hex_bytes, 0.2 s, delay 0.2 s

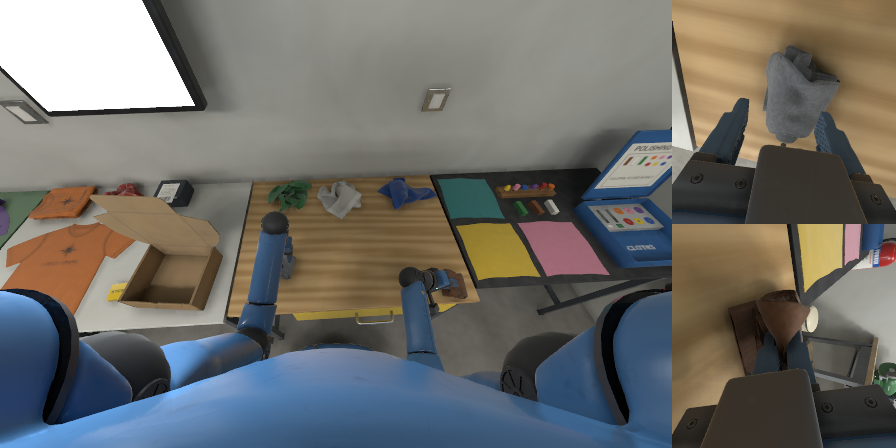R 426 806 278, 84 53 11, 53 -85 4, 12. L -213 754 359, -18 98 -1, 98 18 3, 72. Base. Head 0 56. Camera 1642, 0 83 56, 100 0 0

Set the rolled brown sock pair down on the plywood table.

7FC82C800800800800B6A8008008008008008003CD800800800800800
